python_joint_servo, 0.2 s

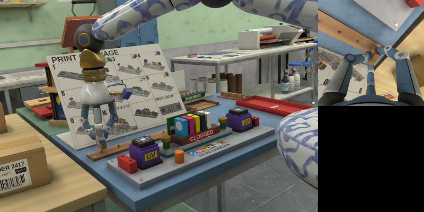R joints -31 63 17 52 -16 67 -45, 550 387 41, 0 0 -100, 0 100 0, 22, tips 0 -5 145, 23 13 146, -22 12 146. Torso joints 517. Base. Camera -181 703 304, 80 -55 -24, -59 -81 -8
arm.servo_j([-0.545, 1.091, 0.288, 0.912, -0.278, 1.170, -0.780])
arm.gripper.move(0.022)
arm.move_thumb(0.000, -0.005, 0.145)
arm.move_index(0.023, 0.013, 0.146)
arm.move_middle(-0.022, 0.012, 0.146)
torso.move(0.517)
base.move(0.000, 0.000, 0.000)

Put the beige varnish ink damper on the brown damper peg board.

arm.servo_j([-0.539, 1.090, 0.291, 0.920, -0.276, 1.157, -0.783])
arm.gripper.move(0.007)
arm.move_thumb(0.000, 0.011, 0.135)
arm.move_index(-0.007, -0.002, 0.128)
arm.move_middle(0.008, -0.002, 0.128)
